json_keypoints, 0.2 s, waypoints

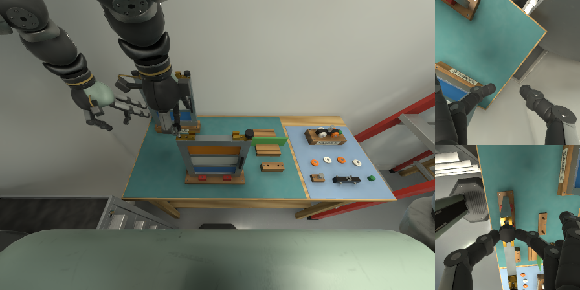R 398 117 354, 2 0 -100, 100 -2 2, 19, tips 0 -19 144, 23 81 144, 0 17 146, -23 81 144. L 464 340 289, 0 -1 -100, -50 87 -1, 35, tips 0 28 145, 23 -101 131, 0 -25 146, -23 -102 129. Base. Head 0 55. Camera 126 3 647, 57 0 -82, 0 -100 0
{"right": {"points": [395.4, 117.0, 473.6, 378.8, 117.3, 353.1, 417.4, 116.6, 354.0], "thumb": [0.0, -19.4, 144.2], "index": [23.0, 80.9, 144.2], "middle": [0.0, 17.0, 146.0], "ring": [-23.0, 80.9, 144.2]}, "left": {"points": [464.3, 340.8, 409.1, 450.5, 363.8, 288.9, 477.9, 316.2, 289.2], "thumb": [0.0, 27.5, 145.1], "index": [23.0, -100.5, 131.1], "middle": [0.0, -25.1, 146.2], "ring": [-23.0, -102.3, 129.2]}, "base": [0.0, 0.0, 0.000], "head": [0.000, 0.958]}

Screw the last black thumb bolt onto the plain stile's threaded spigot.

{"right": {"points": [394.6, 117.2, 466.8, 385.6, 117.4, 346.5, 409.2, 117.0, 347.1], "thumb": [0.0, -5.1, 138.7], "index": [23.0, 81.2, 144.0], "middle": [0.0, -5.2, 136.7], "ring": [-23.0, 81.2, 144.0]}, "left": {"points": [464.3, 340.6, 409.1, 450.4, 363.8, 289.0, 478.0, 315.8, 289.3], "thumb": [0.0, 27.5, 145.2], "index": [23.0, -103.9, 127.8], "middle": [0.0, -25.3, 145.8], "ring": [-23.0, -102.4, 129.0]}, "base": [0.1, 0.0, 0.000]}
